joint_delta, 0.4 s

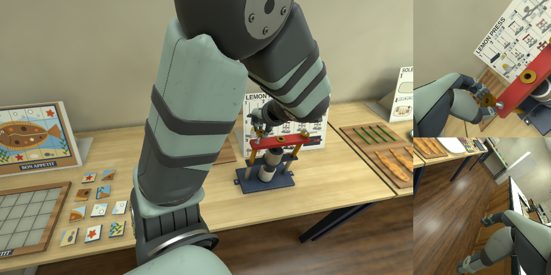R joints 167 21 31 129 52 -10 19, 444 -221 1182, 0 0 -100, 91 -42 0, 81, tips 13 -8 103, 20 86 105, 5 88 106, -9 34 55. L joints 165 2 -3 125 39 -21 51, 411 369 1154, -1 0 -100, -26 -97 0, 22, tips 13 -21 104, 21 -56 105, 5 -55 105, -9 -36 47. Torso joints 819. Base. Head 65 46. Camera 87 73 1553, 29 63 -72, 91 -42 0

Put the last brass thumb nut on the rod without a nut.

Rt500500500i500502500m500500500r500500500 L489499502514501523516485t501491498i499506498m500502499r500500500 B500500500
